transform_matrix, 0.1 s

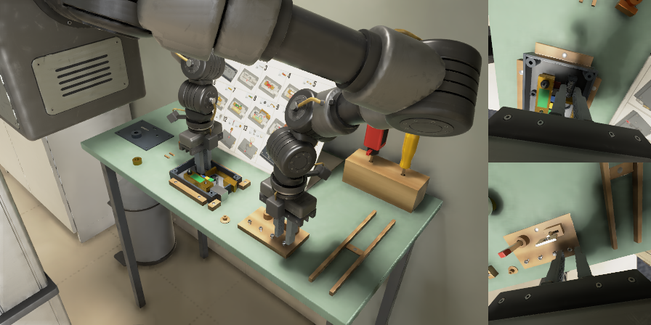R 336 -294 45, 0 0 -100, -8 -100 0, 20. L 407 35 24, 0 0 -100, 100 1 0, 14. Base. Camera -173 -649 659, 60 56 -57, 68 -74 0
right matrix: 0.996 -0.085 0.001 0.336 -0.085 -0.996 0.001 -0.294 0.000 -0.001 -1.000 0.045; gripper: 0.020
left matrix: -0.012 1.000 0.001 0.407 1.000 0.012 -0.004 0.035 -0.004 0.001 -1.000 0.024; gripper: 0.014
base: 0.000 0.000 0.000

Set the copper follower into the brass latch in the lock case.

left matrix: -0.012 1.000 0.001 0.407 1.000 0.012 -0.004 0.034 -0.004 0.001 -1.000 0.027
